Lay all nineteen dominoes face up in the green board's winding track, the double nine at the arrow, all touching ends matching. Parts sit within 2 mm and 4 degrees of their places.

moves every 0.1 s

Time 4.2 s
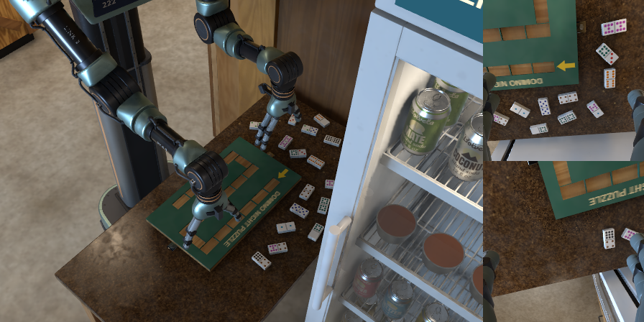C551 R477798432500600501582500558126t500425646i512574647m488574647e424733493 L524797513500600501576500565126t500575645i512426647m488426647e480752582

B526446438
B524451444
B519460454
B515469464
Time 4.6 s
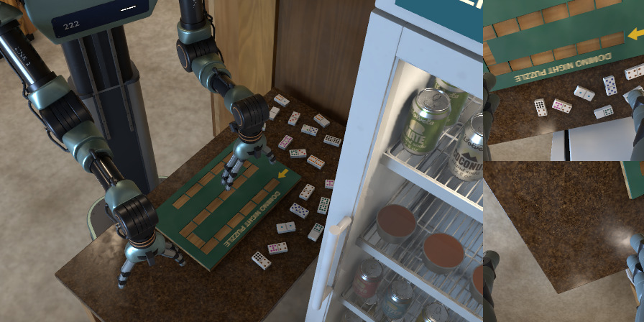C551 R443798406500600501590500544126t500425646i512574647m488574647e400733473 L503797478500600501585500552126t500575645i512426647m488426647e470752552

L501500503499500500500 B510482478
hold
hold
hold
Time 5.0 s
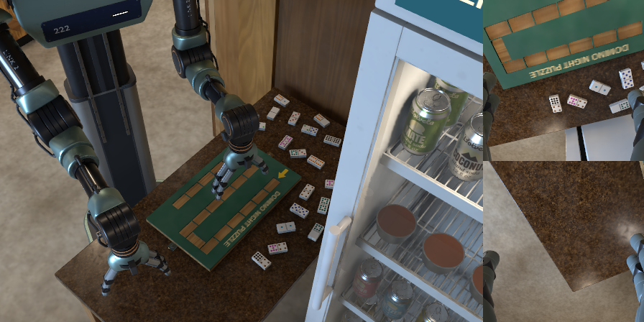C551 R439798403500600500591500542126t500425646i512574647m488574647e394733469 L500797474500600500587500550126t500575645i512426647m488426647e467752545

hold
hold
hold
hold
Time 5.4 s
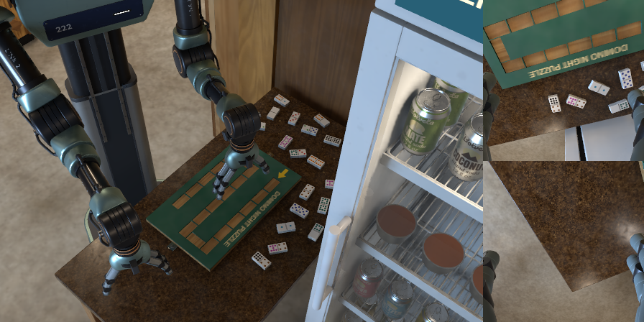C551 R439798403500600501591500542126t500425646i512574647m488574647e395733469 L500797473500600500587500550126t500575645i512426647m488426647e467752545

hold
L501499503
hold
hold
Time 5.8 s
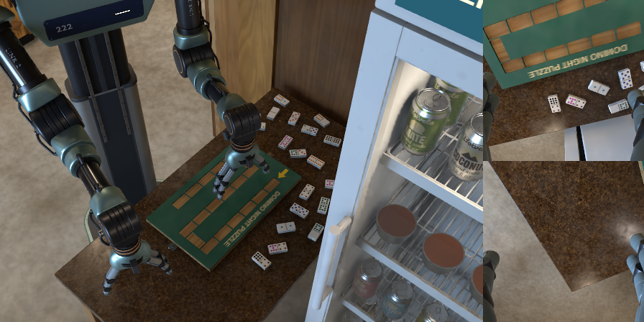C551 R439798403500600500591500542126t500425646i512574647m488574647e395733469 L500797474500600500587500550126t500575645i512426647m488426647e467752545

R499502500 L499502500
R498508500e500508498 L498508500e500509498
R498516500e500517498 L499516500e500518498
R499523501e500522498 L499523501e500523499
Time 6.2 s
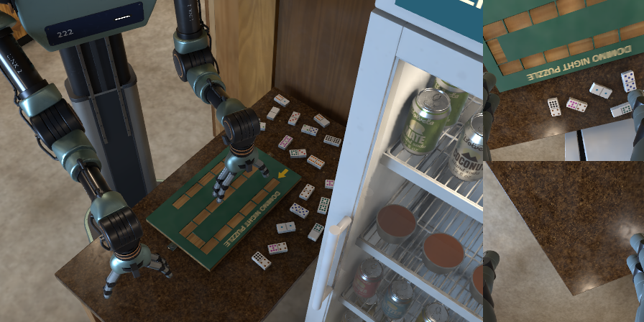C551 R439802403500600500591500542126t500425646i512574647m488574647e394736469 L500801474500600500587500550126t500575645i512426647m488426647e467755545

R500525501e500520497 L500526501e501522499
R500524501e500520498 L500524501e501521499
R499521500e500520498 L499521501e501521499
R499520501e500520498 L499520501e500521499
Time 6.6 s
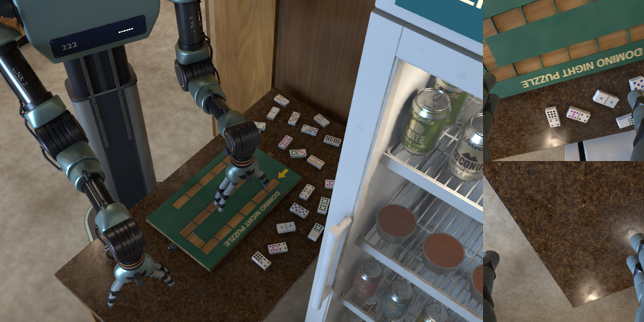C551 R439814403500600500591500542126t500425646i512574647m488574647e394745469 L500813474500600500587500550126t500575645i512426647m488426647e467765545

R499518501e500520499 L499519501e500521498
R499518501e500520499 L499518500e501520498
R499517501e500520499 L499516500e501521498
R499511501e501517499 L499510501e501517498
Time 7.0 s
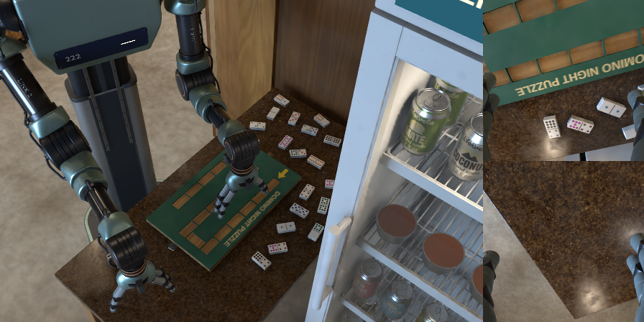C551 R439821403500600500591500542126t500425646i512574647m488574647e394755469 L500821474500600500587500550126t500575645i512426647m488426647e467774545

hold
hold
hold
hold
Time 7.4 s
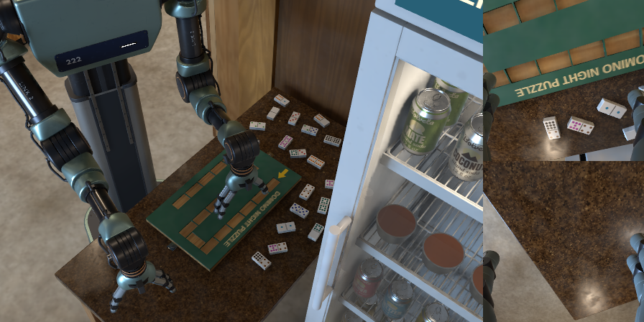C551 R439822403500600500591500542126t500425646i512574647m488574647e395757469 L500821474500600500587500550126t500575645i512426647m488426647e467776545

hold
L505501506500499500500t500492500i500508500m500508500
L512502513500497500500t500488500i500512500m500512500
L520503522500495500500t500489500i500511500m500511500
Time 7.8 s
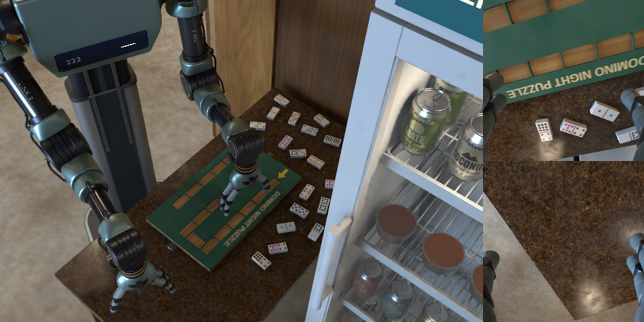C551 R439822403500600500591500542126t500425646i512574647m488574647e395757469 L504822477500600500585500553113t500566646i512435647m488435647e470776548

L527504530500493500500t500491500i500511500m500511500
L532506535500492500500t500493500i500511500m500511500
L535506538499491500500t500494500i500511500m500511500
L537506539499491500500t500494500i500511500m500511500
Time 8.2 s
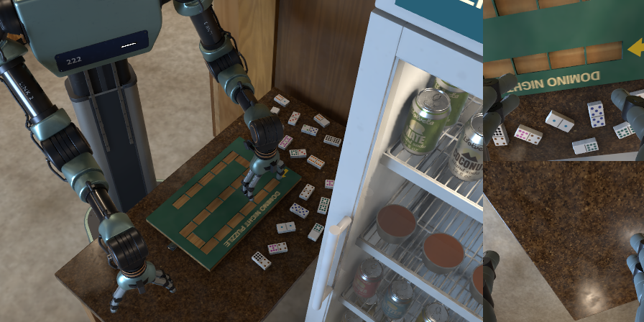C551 R439822403500600500591500542126t500425646i512574647m488574647e394757469 L516824490500600500579500561094t500558646i512447647m488447647e486773564

L537506540500491500500t500494500i500511500m500511500
L537507540500490500500t500493500i500511500m500511500
L536507539500490500500t500492500i500511500m500511500
L536506540500491500500t500491500i500512500m500512500
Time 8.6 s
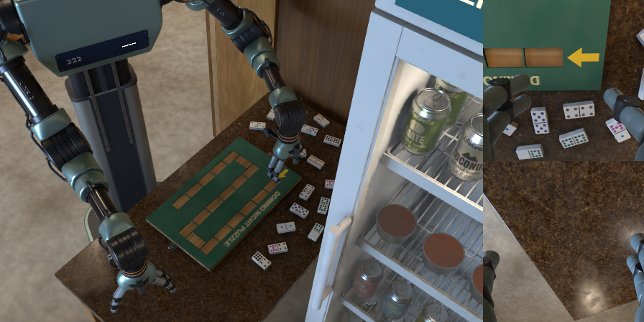C551 R439822403500600500591500542126t500425646i512574647m488574647e394757469 L532828507500600500570500572074t500550646i512459647m488459647e504760581

L536506540500491500500t500491500i500512500m500512500
L537506541500491500500t500491500i500511500m500511500
L537506540500491499500t500491500i500506500m500506500
L537506540500491499500t500489500i500504500m500504500
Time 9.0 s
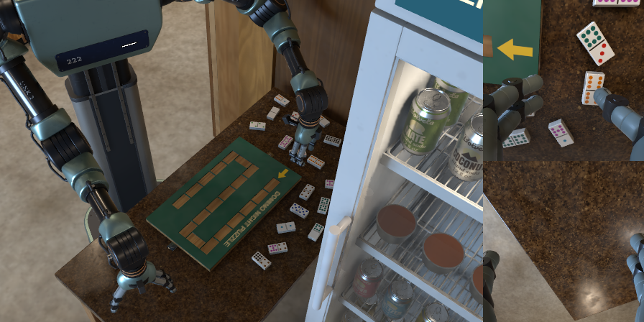C551 R439822403500600500591500542126t500425646i512574647m488574647e394757469 L550831526500600500558500581049t500538646i512472647m488472647e517744592

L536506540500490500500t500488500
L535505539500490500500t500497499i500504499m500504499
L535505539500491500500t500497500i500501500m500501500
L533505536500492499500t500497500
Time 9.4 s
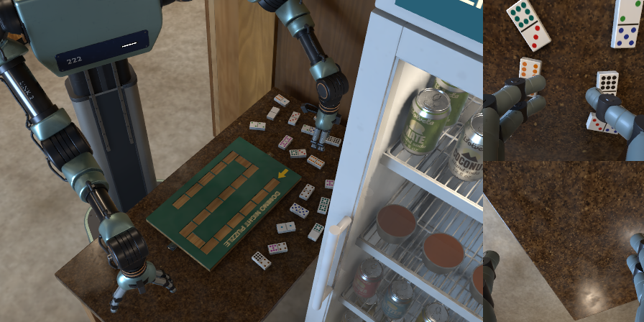C551 R439822403500600500591500542126t500425646i512574647m488574647e394757469 L566834542499600500546500589040t500531646i512474647m488474647e523733594

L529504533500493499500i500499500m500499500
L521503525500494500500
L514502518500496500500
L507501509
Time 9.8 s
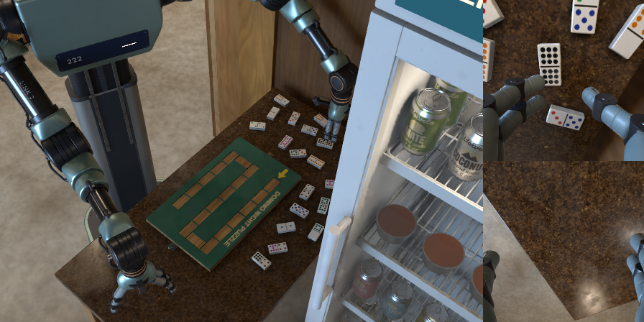C551 R439822403500600500591500542126t500425646i512574647m488574647e394757469 L574836552499600500539501592037t500528646i512474647m488474647e524731594

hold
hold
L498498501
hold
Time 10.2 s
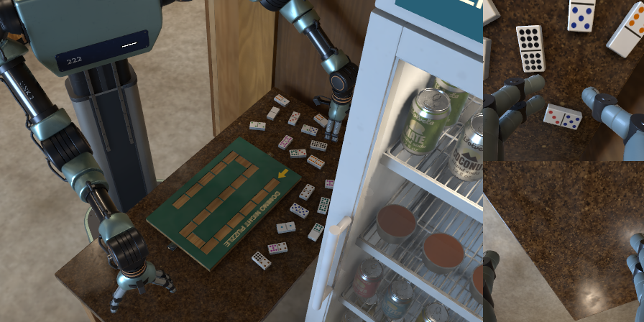C551 R439822403500600500591500542126t500425646i512574647m488574647e394757469 L575836552500600500539500592037t500527646i512474647m488474647e524732594

L498498500
L493496498500498499500
L487494495500497499500
L479495492500495500500
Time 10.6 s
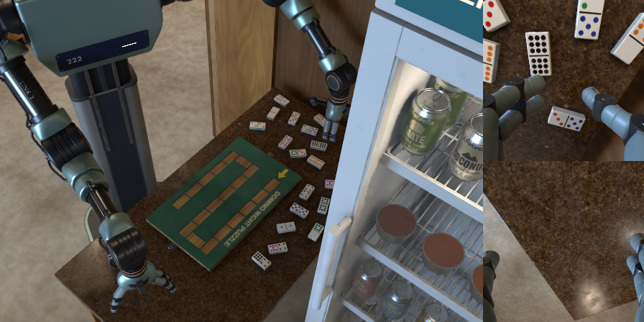C551 R439822403500600500591500542126t500425646i512574647m488574647e394757469 L571835550500600500536500593037t500527646i512474647m488474647e525729595

L473498489500494500500
L476500490500494500500
L483501493500496500500
L490501497500498500500
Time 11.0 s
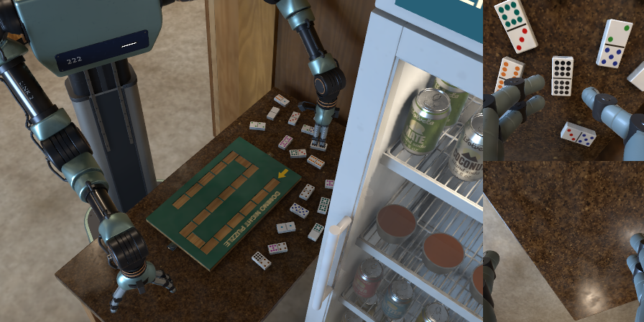C551 R439822403500600500591500542126t500425646i512574647m488574647e394757469 L563835547500600500529500596037t500527646i512473647m488473647e524728597

hold
hold
hold
L499508501t500497499i500502500m500502500
L500517501t500493498i500504499m500504499
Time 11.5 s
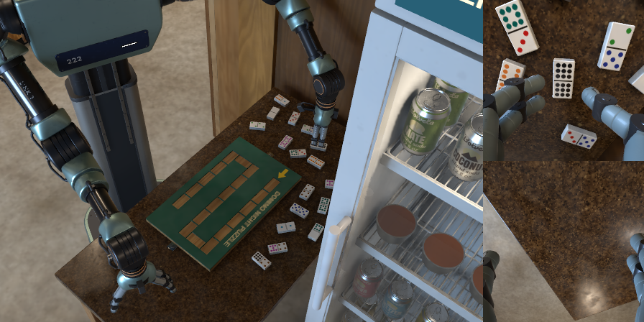C551 R439822403500600500591500542126t500425646i512574647m488574647e394757469 L563837547500600500529500596036t500527646i512474647m488474647e523730597

L499519500t500497499i500501500m500501500
L499515500t500495499i500504499m500504499
L498509501500500500500t500497501i500504501m500504501
L499504501
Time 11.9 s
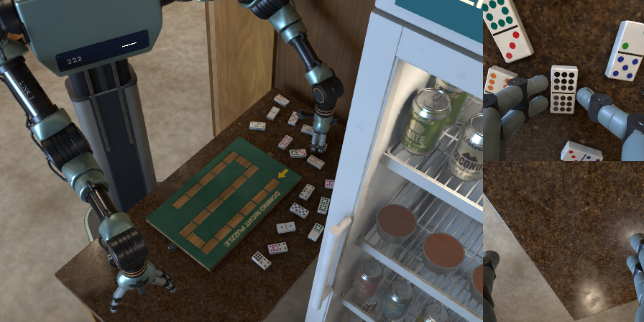C551 R439822403500600500591500542126t500425646i512574647m488574647e394757469 L563844547500600500529500596027t500521645i512478646m488478646e518740595

Lt500497501i500504501m500504501
Lt500496500i500506500m500506500
L499498500t500499499i500502499m500502499
Lt500495498i500504498m500504498
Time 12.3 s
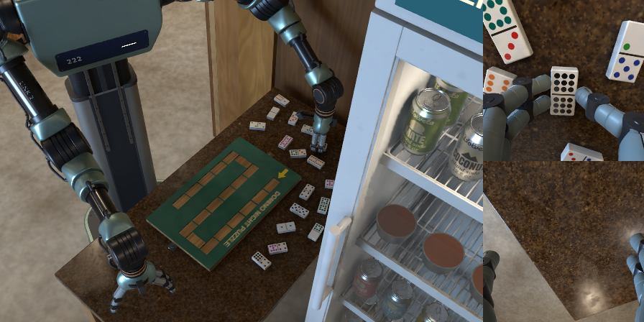C551 R439822403500600500591500542126t500425646i512574647m488574647e394757469 L562844547500600500529500596024t500521646i512480647m488480647e518740595

Lt500490496i500507497m500507497
Lt500488496i500508497m500508497
hold
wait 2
L498498500
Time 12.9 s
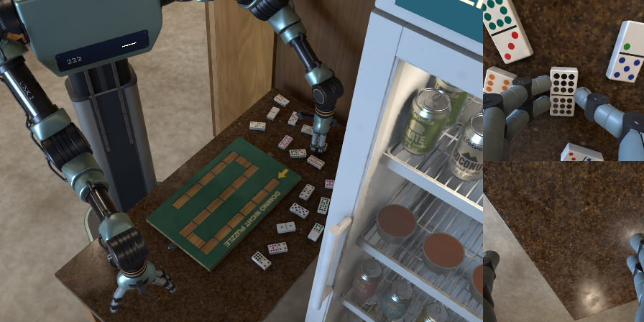C551 R439822403500600500591500542126t500425646i512574647m488574647e394757469 L562844547500600500529500596021t500519645i512481646m488481646e518740595

hold
hold
hold
L499490500
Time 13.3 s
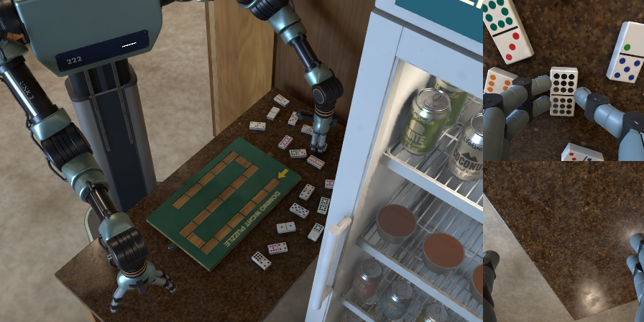C551 R439822403500600500591500542126t500425646i512574647m488574647e394757469 L562844546500600500529500596021t500519645i512481646m488481646e518740595

L499482499500499500500
L494484496500496500500
L488490490500491500500
L481495482500484500500
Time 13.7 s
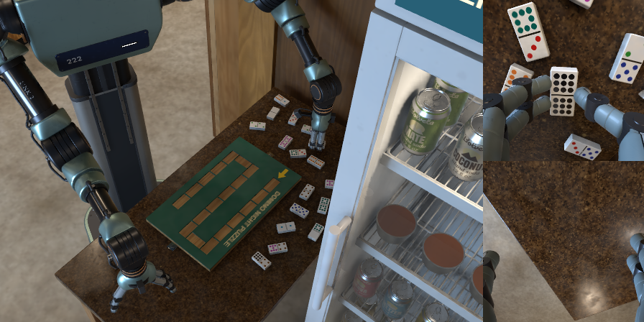C551 R439822403500600500591500542126t500425646i512574647m488574647e394757469 L560839544500600500523500597021t500519645i512481646m488481646e521735596

L475498476500479500500
L469497470500474500500
L467495468500472500500
L466495466499471500500
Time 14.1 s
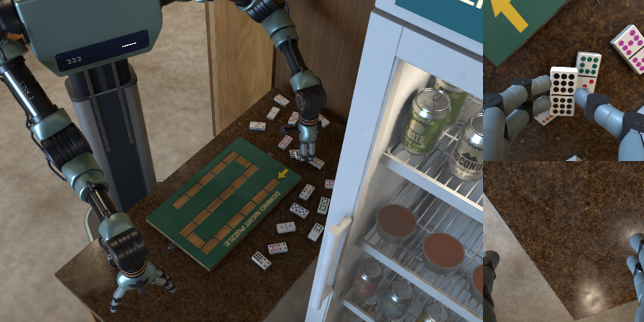C551 R439822403500600500591500542126t500425646i512574647m488574647e394757469 L547838530500600500482500598021t500519645i512481646m488481646e516743595

L466496466499470500500
L466494466500470500500
L466491466500471500500
L469490470500474500500
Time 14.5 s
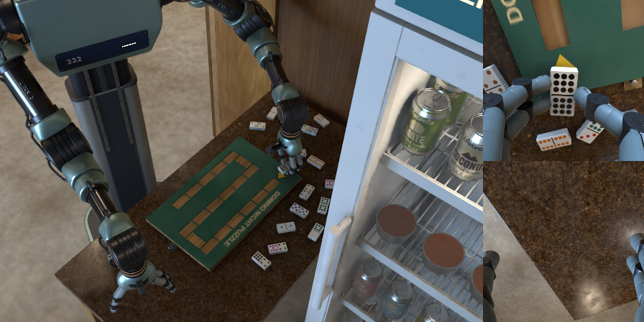C551 R439822403500600500591500542126t500425646i512574647m488574647e394757469 L533835516500600500443500582021t500519645i512481646m488481646e506755589

L472491472500476500500
L479493480500482500500
L484494486500487500500
L492496494500493500500
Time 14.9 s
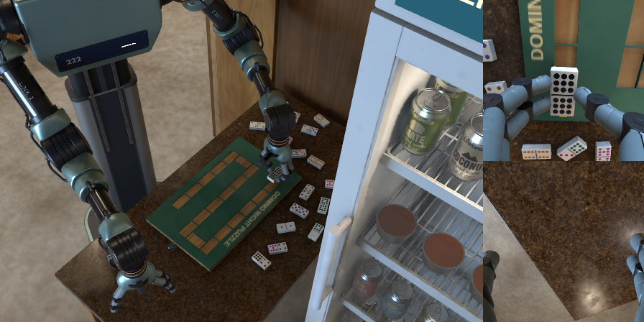C551 R439822403500600500591500542126t500425646i512574647m488574647e395757469 L526833508500600500425500567021t500519645i512481646m488481646e498764582

hold
hold
hold
L499499500
L496503498
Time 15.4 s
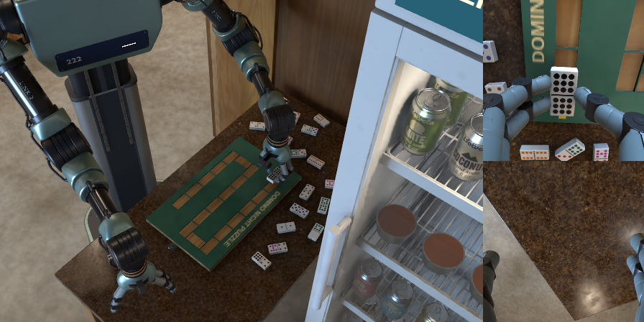C551 R439822403500600500591500542126t500425646i512574647m488574647e395757469 L525833507500600500424500565021t500519645i512481646m488481646e497764582

L492510495
L491515495
L495515498
L498512500t500495498i500504499m500504499
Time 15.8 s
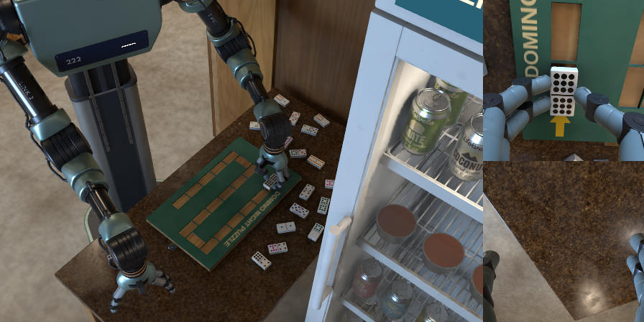C551 R439822403500600500591500542126t500425646i512574647m488574647e394757469 L523839506500600500424500565021t500519645i512481646m488481646e492767578

L499507500t500499500i500501500m500501500
L499503500t500502500i500498500m500498500
Lt500503500i500497500m500497500
Lt500504500i500496500m500496500
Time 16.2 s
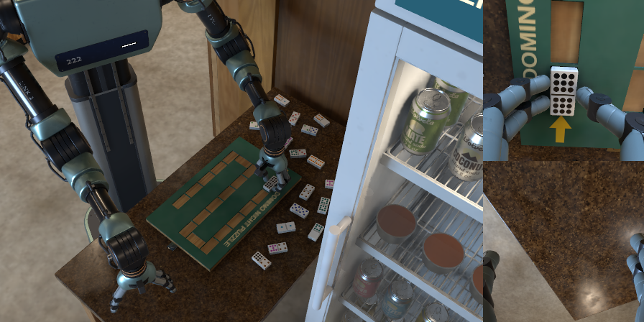C551 R439822403500600500591500542126t500425646i512574647m488574647e394757469 L523841506500600500424500565027t500522645i512478647m488478647e491768578

Lt500506500i500494500m500494500
L499499501i500496500m500496500
hold
Li500499500m500499500
Lt500501500
L499498500
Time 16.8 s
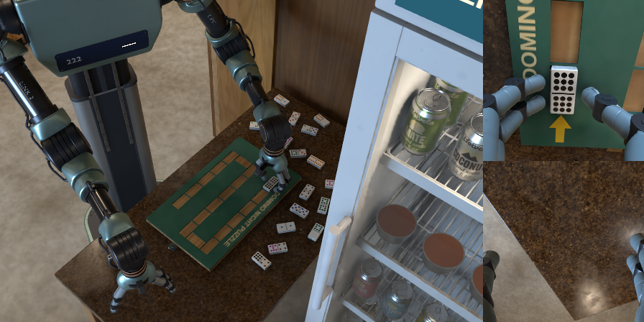C551 R439822403500600500591500542126t500425646i512574647m488574647e394757469 L523841506500600500424500565037t500527645i512474647m488474647e491768578

L499491500
L499485499
L498485494500496500500
L497488486500490500500
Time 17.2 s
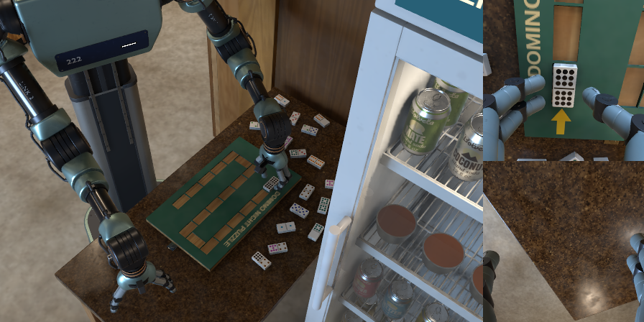C551 R439822403500600500591500542126t500425646i512574647m488574647e395757469 L523837505500600500424500564037t500528645i512474647m488474647e492768578

L495491475500483500500
R499499500 L494494466500477500500
L493496458500472500500
L493497454500469499500
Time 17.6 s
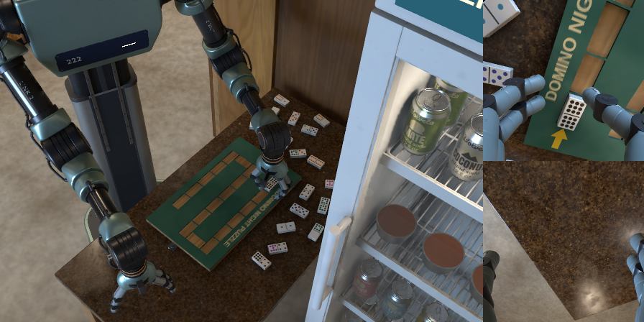C551 R439822403500600500591500542126t500425646i512574647m488574647e395757469 L521834491500600500407500536037t500528645i512474647m488474647e488772564

L492498453501468499500
L492499453500468500500
L492499453500468500500
L493499453500468499500
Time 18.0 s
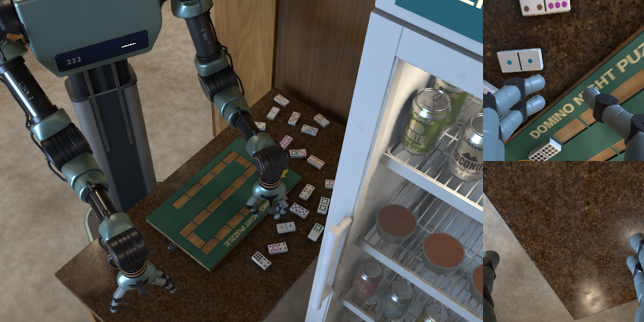C551 R439822403500600500591500542126t500425646i512574647m488574647e395757469 L518834470500600501401500489037t500528645i512474647m488474647e482773542

L493498454500469499500
L493498454499469499500
L493500457499471499500
L493501461499473500500
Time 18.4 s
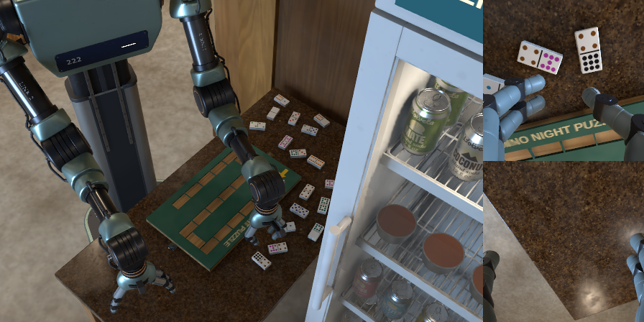C551 R439822403500600500591500542126t500425646i512574647m488574647e395757469 L515834451500600501415501447037t500528645i512474647m488474647e481767522

L495502472500480500500
L497502481500486500500
L498501491
L499499498499498499500
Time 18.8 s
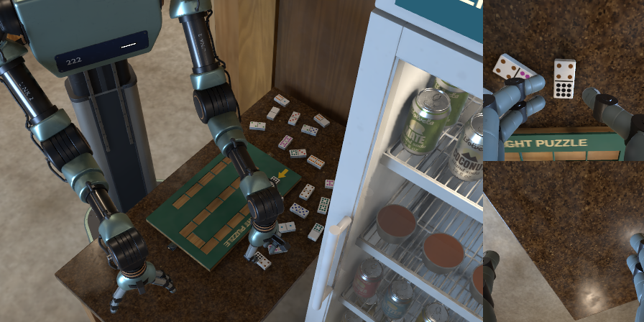C551 R439822403500600500591500542126t500425646i512574647m488574647e395757469 L514835441500600501429500430037t500528645i512474647m488474647e482762512

hold
hold
hold
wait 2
L500499502
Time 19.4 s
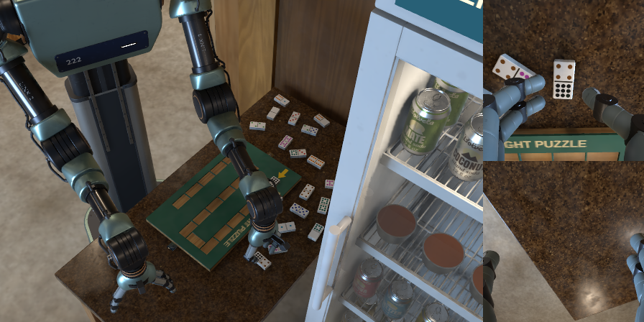C551 R439822403500600500591500542126t500425646i512574647m488574647e395757469 L514835441500600500429501429037t500528645i512474647m488474647e481762513

hold
hold
hold
L499508501t500498500i500502500m500502500
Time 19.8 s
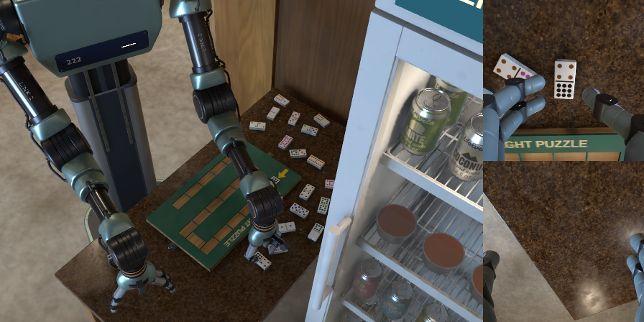C551 R439822403500600500591500542126t500425646i512574647m488574647e395757469 L514836441500600500429501429037t500528645i512474647m488474647e481762513

L498517501t500495499i500504499m500504499
L498519501t500498500i500502500m500502500
L499516501499500500500t500495499i500504499m500504499
L499509501t500496500i500504500m500504500
